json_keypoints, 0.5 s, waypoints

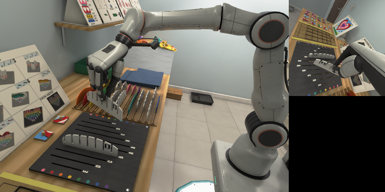R 655 115 989, 4 5 -100, 49 87 6, 0, tips 21 57 176, 23 77 178, 9 64 89, -15 60 79, -31 60 72. Base. Camera 407 641 1302, 17 -87 -46, -96 -25 12
{"arm": {"points": [650.8, 108.9, 1108.5, 650.4, 105.9, 988.1, 660.2, 123.3, 989.3], "thumb": [21.4, 57.0, 176.4], "index": [23.1, 76.7, 178.1], "middle": [9.4, 64.0, 89.1], "ring": [-14.6, 60.4, 79.4], "little": [-31.3, 59.5, 72.0]}, "base": [0.0, 0.0, 0.000]}

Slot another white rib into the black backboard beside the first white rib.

{"arm": {"points": [625.2, 173.1, 1098.5, 625.3, 173.7, 978.1, 628.3, 193.4, 979.9], "thumb": [22.4, 71.3, 171.7], "index": [25.1, 63.1, 173.2], "middle": [9.3, 63.9, 88.8], "ring": [-14.9, 60.8, 79.0], "little": [-30.6, 59.5, 72.0]}, "base": [0.0, 0.1, 0.000]}
